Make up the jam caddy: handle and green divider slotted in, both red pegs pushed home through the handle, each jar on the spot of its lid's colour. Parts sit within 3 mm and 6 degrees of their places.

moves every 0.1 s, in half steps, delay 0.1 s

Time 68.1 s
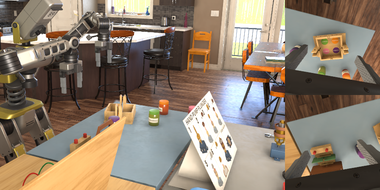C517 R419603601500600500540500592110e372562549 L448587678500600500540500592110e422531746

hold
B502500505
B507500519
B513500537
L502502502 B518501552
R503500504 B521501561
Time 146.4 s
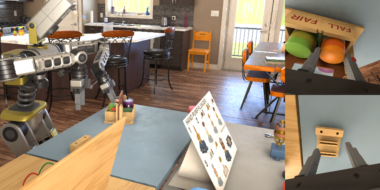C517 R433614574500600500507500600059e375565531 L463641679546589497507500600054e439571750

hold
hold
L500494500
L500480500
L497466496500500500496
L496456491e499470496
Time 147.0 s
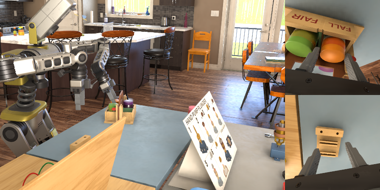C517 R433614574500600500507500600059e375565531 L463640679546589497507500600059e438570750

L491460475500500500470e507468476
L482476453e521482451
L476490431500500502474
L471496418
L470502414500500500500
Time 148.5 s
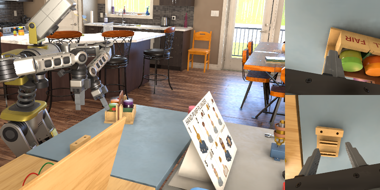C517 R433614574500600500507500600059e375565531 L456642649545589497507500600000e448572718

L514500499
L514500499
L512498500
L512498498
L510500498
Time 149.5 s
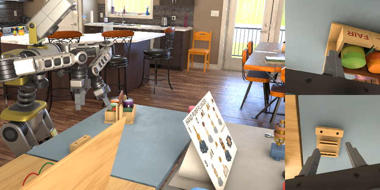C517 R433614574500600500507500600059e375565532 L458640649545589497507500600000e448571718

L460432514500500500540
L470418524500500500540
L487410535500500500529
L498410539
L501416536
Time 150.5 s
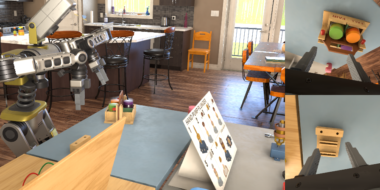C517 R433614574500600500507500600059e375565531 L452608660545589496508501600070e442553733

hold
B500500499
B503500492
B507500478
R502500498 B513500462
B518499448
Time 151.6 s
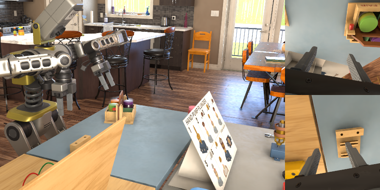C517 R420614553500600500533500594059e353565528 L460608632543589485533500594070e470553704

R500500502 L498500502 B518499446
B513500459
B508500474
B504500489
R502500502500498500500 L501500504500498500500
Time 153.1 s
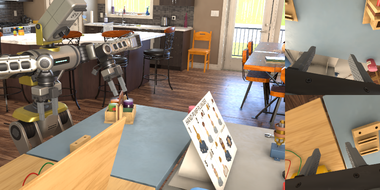C517 R408614542500600500549500587059e337565528 L477610619541589480543500590076e487556692

L601516547500484500500
L601516547500484500503
L602516549500484498500
L601516547500484498500
L601516547502484500500e493508536
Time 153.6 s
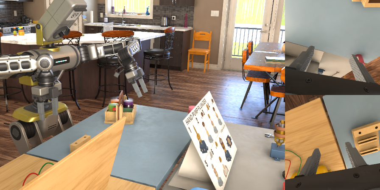C517 R408614542500600500549500587059e337565528 L504615631543589486529501596082e487563709

L601516547500484500500
L599514547500484498500
L599516547500484500503
L601516545500484500500
L601516545500484498500
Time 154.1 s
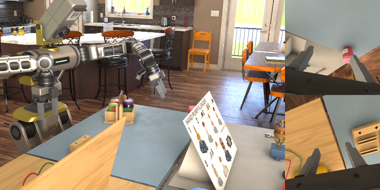C517 R408614542500600500549500587059e337565528 L532619644544590493514500599085e486566716

L599516547500484498500
L599516545500484500500
L601514543500484500500
L599516543500484498500
L586520540500486498500
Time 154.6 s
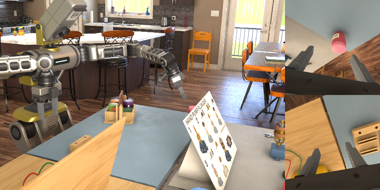C517 R408614541500600500549500587059e337565528 L559623657545590500499500600085e487570712

L570524533502488498500
L544528517502490498500
L521532504500492498500
L506522499
hold
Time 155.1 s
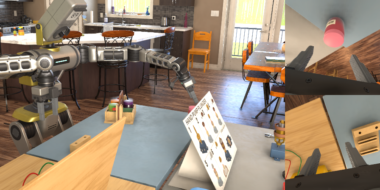C517 R408614541500600500549500587059e337565528 L572631663545589505489500599085e489575702

hold
hold
L500512498
L499528496500500500488
L499542496
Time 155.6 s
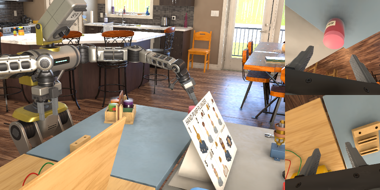C517 R408614542500600500549500587059e337565528 L572633663545589505489500599084e489576702

L500548498
L500542498
L498530498
L500514500
L500506502
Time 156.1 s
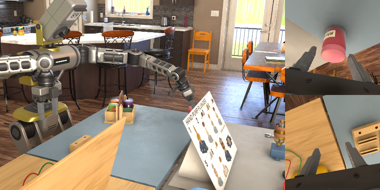C517 R408614542500600500549500587059e337565528 L572643662545589505489500599073e489580701

hold
L500500500500500500491
hold
hold
hold
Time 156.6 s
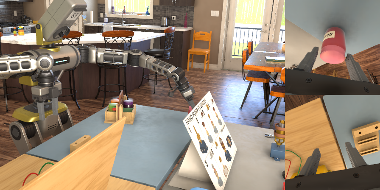C517 R408614542500600500549500587059e337565528 L572643662545589505489500599064e489581700

L500500500500500500476
hold
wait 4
L498484500500498500500
L496468499500496500500
L490458500500490500500
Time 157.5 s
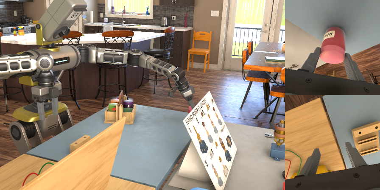C517 R408614542500600500549500587059e337565528 L572643662545589505489500599054e489580701

L480460500500482500500
L468466502500474500500
L460470502500468500500e497470513
L456470503500464500500e498472509
L454470503500462500500
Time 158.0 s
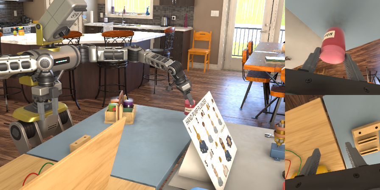C517 R408614542500600500549500587059e337565528 L566633663543589514470500595054e489574704

L454472503500462500500
L454472503500462500500
L451470502500462500500
L451470502500462500500
L453470501500462500500
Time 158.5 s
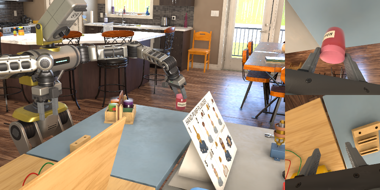C517 R408614542500600500549500587059e337565528 L553626664536589528439500579054e489569705

L453470499500462500500
L451472500500462500500
L451472502500462500500
L451470502500462500500
L451470500500462500500
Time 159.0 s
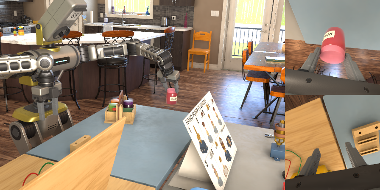C517 R408614542500600500549500587059e337565528 L540618664524589539415500553054e488566704

L453470499500462500500e497476495
L453472499500464502500e494460491
L451472500500464500500e491456496
L451470500500462500500e491460496
L451470500500462500500e489460496
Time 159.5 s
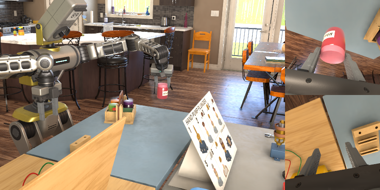C517 R408614542500600500549500587059e337565528 L527611664509589544402500520054e487558703

L451470498500462500500e487458497
L451470498500462500500e487462498
L451470498500462500500e491474504
L451472500500462502500e493484507
L453470499500462502500e492484510
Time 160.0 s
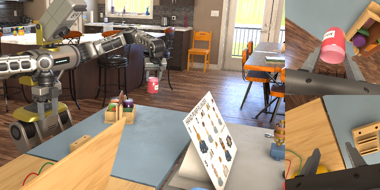C517 R408614541500600500550500587059e337565528 L513603664493589545401500485054e484549703

L453470497500462500500e487474509
L452470495502462500500e486472509
L452472495500464500500e488480513
L453472497500464500500e489486518
L453470497500462500500e488486521
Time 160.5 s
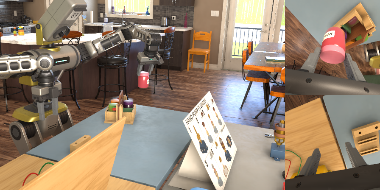C517 R408614541500600500549500587059e337565528 L500596663478589540413500451054e481543706

L452470495500462500500
L452474495500462502500
L456476497500462502500
L462486495500462500500
L466496495500462500500
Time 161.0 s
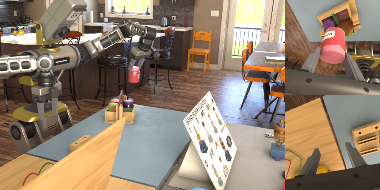C517 R408614542500600500549500587059e337565528 L488589662465589529435500424054e478540713

L474508495500462500500
L483520495500462500500
L489534496500462502500
L495544497500464502500
L497546496500464500500
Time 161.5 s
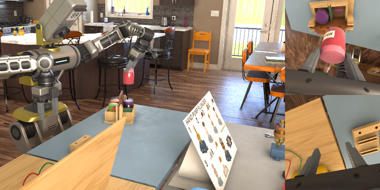C517 R408614542500600500549500587059e337565528 L481592661457589515466500406054e477542719

L499544496502466500500
L500534498500476500500
L500522498500484500500e503518514
L500508498500492500500
L500502500
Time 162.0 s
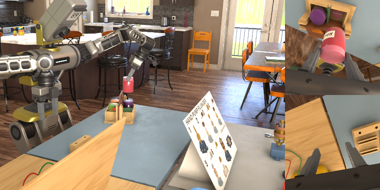C517 R408614541500600500549500587059e337565528 L481603660455589504492500400054e477548724

hold
L500498500
L500500500
L500514500
L500534500e508522500
L500558500e513538503
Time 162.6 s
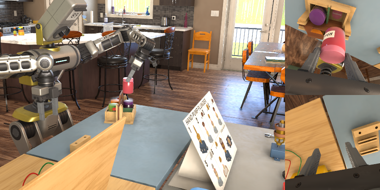C517 R408614542500600500549500587059e337565528 L481605660455589503493500400054e478549725

L500572500
L498570500e513540502
L496562501
L496554501
L496548501
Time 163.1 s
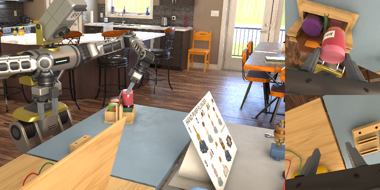C517 R408614542500600500549500587059e337565528 L481622660454589503493500400054e481559725

L498546500
L500548500
L500548500
L500546500
L500534500e504522499
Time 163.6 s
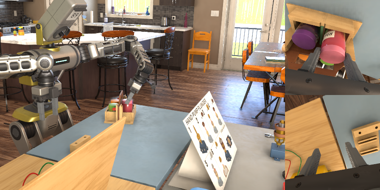C517 R408614542500600500549500587059e337565528 L480636660454589503492500400054e483564723

L502522500e502522502
L500510500
hold
hold
L500500500500500500510
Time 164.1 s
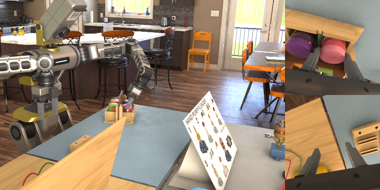C517 R408614542500600500549500587059e337565528 L480641660455589503493500400054e483567723

L500500500500500500505
hold
hold
L500494500
L500480500
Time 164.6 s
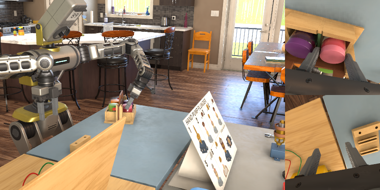C517 R408614542500600500549500587059e337565528 L480641660455589504493500400059e483567723

L500460500
L500436500
L500418500500500500504
L501408504
L502408508500500502507
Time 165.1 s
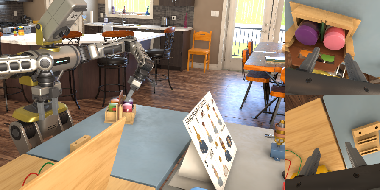C517 R408614542500600500549500587059e337565528 L480628660455589503493500400063e482563725

L502414510
L502430510e489474508
L502452508
L501472506
hold
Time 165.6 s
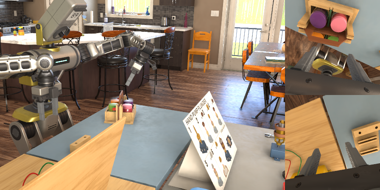C517 R408614542500600500549500587059e338565528 L481608663455589503493500400070e479557728

hold
hold
hold
hold
hold
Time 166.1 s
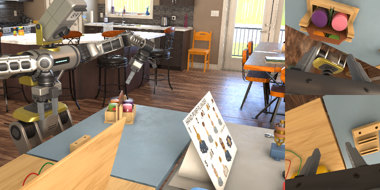C517 R408614542500600500549500587059e337565528 L481606663454589503493500400070e479557728

hold
hold
hold
hold
